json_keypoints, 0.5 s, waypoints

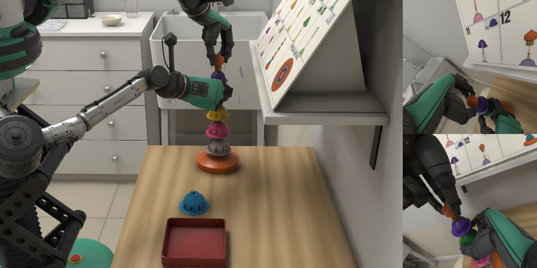R 586 2 211, 23 81 -54, 96 -26 1, 23, tips 16 20 124, 16 71 126, 6 45 63, -10 43 56, -22 42 51. L 586 6 305, 0 -1 -100, -58 -81 0, 21, tips 15 -28 124, 25 -64 125, 6 -64 125, -10 -42 56, -22 -42 51. Base. Camera 590 -1102 653, -4 89 -45, 100 4 -1
{"right": {"points": [559.1, -95.3, 276.1, 565.4, 7.5, 210.8, 607.0, -3.8, 211.2], "thumb": [16.5, 19.6, 124.3], "index": [16.2, 70.6, 125.5], "middle": [6.3, 44.9, 62.6], "ring": [-10.2, 43.5, 55.7], "little": [-22.1, 41.7, 51.0]}, "left": {"points": [585.6, 7.1, 424.9, 574.2, -10.4, 305.0, 598.1, 23.0, 304.8], "thumb": [14.8, -27.8, 123.7], "index": [24.8, -63.9, 124.8], "middle": [6.2, -63.9, 124.9], "ring": [-10.1, -41.9, 56.3], "little": [-21.8, -41.6, 51.1]}, "base": [0.0, 0.0, 0.000]}

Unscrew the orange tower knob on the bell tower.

{"right": {"points": [560.2, -94.4, 270.7, 573.0, 6.1, 204.8, 600.4, -1.3, 204.8], "thumb": [15.6, 40.6, 119.3], "index": [17.9, 50.0, 119.2], "ring": [-10.3, 43.7, 55.4], "little": [-21.7, 41.8, 51.2]}, "left": {"points": [585.9, 5.5, 423.7, 583.1, -16.0, 303.7, 589.9, 27.2, 303.7], "thumb": [14.4, -25.9, 123.7], "index": [25.2, -65.6, 124.9], "middle": [6.5, -65.7, 125.0], "ring": [-10.0, -41.3, 56.0], "little": [-21.3, -40.8, 51.3]}, "base": [0.0, 0.1, 0.000]}
